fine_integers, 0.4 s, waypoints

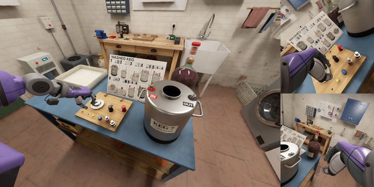R 435 -314 392, 17 32 -93, 97 10 21, 20, tips 15 29 125, 24 64 125, 6 64 125, -10 40 66. L 405 397 130, 0 0 -100, -93 37 0, 21, tips 15 -29 125, 24 -64 125, 6 -65 125, -10 -40 66. Base. Head 18 43. Camera 176 26 522, 70 23 -68, 32 -95 0
43529,-31433,39193,-19792,-22669,-5530,2010,1536,2920,12462,2371,6431,12522,602,6430,12538,-993,4026,6565,40517,39704,12993,-17556,25988,-6,2109,1535,-2855,12477,2425,-6430,12518,644,-6498,12535,-975,-4003,6578,0,0,0,3224,7431

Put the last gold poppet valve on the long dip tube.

43541,-31426,39192,-19794,-22670,-5523,1996,1539,2898,12461,2347,6468,12548,604,6423,12541,-990,4026,6575,40227,40882,4081,-17674,25915,-31,2144,1542,-2841,12479,2423,-6434,12516,645,-6493,12538,-974,-4017,6537,11,0,0,3218,7429
